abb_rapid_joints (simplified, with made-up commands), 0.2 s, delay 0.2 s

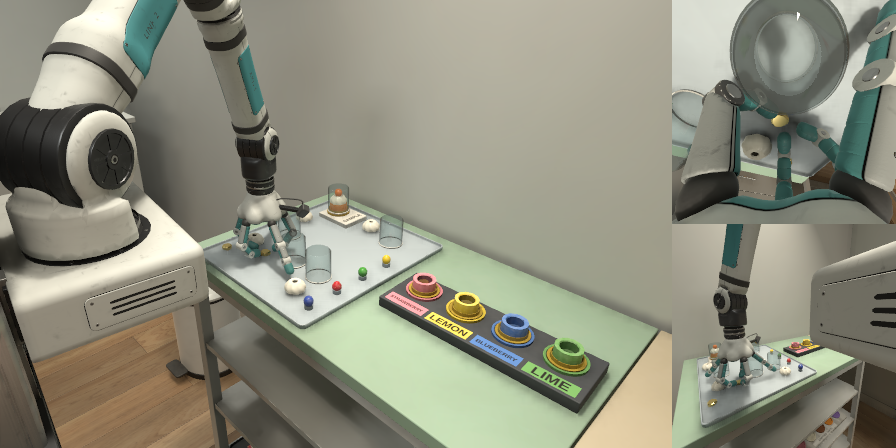R joints -34 43 115 0 23 -123, 439 260 14, 0 -1 -100, -93 38 0, 31, tips 0 -24 132, 113 -37 129, 14 19 132, -13 19 133, -113 -37 129. Torso joints 725. Base. Camera -27 -618 581, 54 71 -45, 80 -60 0
MoveAbsJ [-34.4,42.7,114.9,-0.2,22.6,-123.1], v10, fine, tool0;
g_MoveTo 31.0;
Set_thumb [0.0,-23.8,132.5];
Set_index [113.0,-36.8,128.9];
Set_middle [13.8,19.0,132.2];
Set_ring [-13.5,19.0,132.5];
Set_little [-112.9,-36.9,129.0];
Set_torso [725.3];
Set_base [0.0,0.0,0.0];

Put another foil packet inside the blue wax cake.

MoveAbsJ [-34.4,44.7,114.1,-0.2,21.3,-123.1], v40, fine, tool0;
Set_thumb [0.0,-23.9,132.4];
Set_index [113.0,-36.7,129.0];
Set_middle [13.7,18.4,132.9];
Set_ring [-13.6,19.0,132.5];
Set_little [-112.8,-37.0,129.1];
